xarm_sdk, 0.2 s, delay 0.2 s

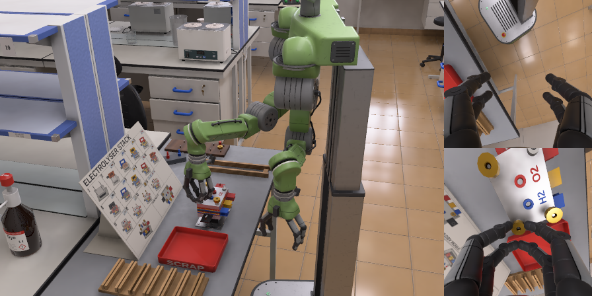R 404 127 120, 3 4 -100, -84 55 0, 16, tips 19 -15 146, 18 17 146, -18 5 142, -18 -5 142. L 113 347 131, 0 0 -100, -83 56 0, 93, tips 18 54 147, 18 -54 147, -18 -55 146, -18 55 147. Base. Camera 180 1517 1076, 8 -88 -48, -100 -7 -4
right.set_servo_cartesian([403.8, 127.3, 120.1, -179.8, 3.2, -123.3])
right.set_gripper_position(111)
right.move_thumb(18.7, -15.0, 145.8)
right.move_index(18.4, 17.4, 145.6)
right.move_middle(-18.4, 5.2, 142.4)
right.move_ring(-18.4, -5.2, 142.3)
left.set_servo_cartesian([112.9, 347.2, 131.0, 180.0, -0.1, -123.9])
left.set_gripper_position(624)
left.move_thumb(18.4, 54.2, 146.6)
left.move_index(18.4, -54.4, 146.7)
left.move_middle(-18.4, -54.6, 146.5)
left.move_ring(-18.4, 54.8, 146.5)
base.move(0.0, 0.0, 0.0)

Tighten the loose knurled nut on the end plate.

right.set_servo_cartesian([404.5, 128.2, 119.8, -179.8, 3.3, -123.1])
right.set_gripper_position(150)
right.move_thumb(18.7, -18.9, 146.1)
right.move_index(18.4, 20.5, 146.0)
right.move_middle(-18.4, 9.2, 142.8)
right.move_ring(-18.4, -9.1, 142.6)
left.set_servo_cartesian([113.3, 347.6, 130.8, 179.9, 0.0, -123.9])
left.set_gripper_position(626)
left.move_thumb(18.4, 54.1, 146.6)
left.move_index(18.4, -54.9, 146.6)
left.move_middle(-18.4, -55.1, 146.4)
left.move_ring(-18.4, 55.5, 146.4)
base.move(0.0, -0.1, 0.0)
